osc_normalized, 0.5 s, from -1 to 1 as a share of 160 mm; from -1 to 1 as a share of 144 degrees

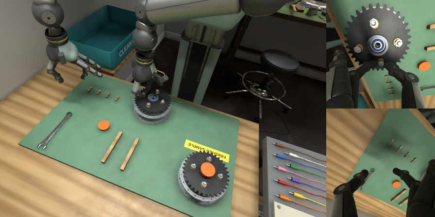R 465 -391 145, 0 0 -100, -64 77 0, 58, tips 0 -39 145, 23 103 129, 0 37 146, -23 101 131. L 382 -137 99, 0 0 -100, 96 -28 1, 12, tips 0 16 143, 23 -88 141, 0 -14 145, -23 -87 141. Base. Camera 869 66 626, -64 -15 -76, -34 94 10

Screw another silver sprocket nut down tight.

[0.002, 0.001, -0.001, 0.000, 0.000, 0.000, 0.08, 0.000, 0.000, 0.000, 0.000, 0.000, 0.000, 0.000, 0.000, 0.000, 0.000, 0.000, 0.000, 0.002, -0.005, 0.053, -0.001, 0.000, 0.301, 0.74, 0.000, 0.009, 0.000, 0.000, -0.039, -0.034, 0.000, -0.006, -0.002, 0.000, -0.043, -0.034, 0.000, 0.000, 0.000]
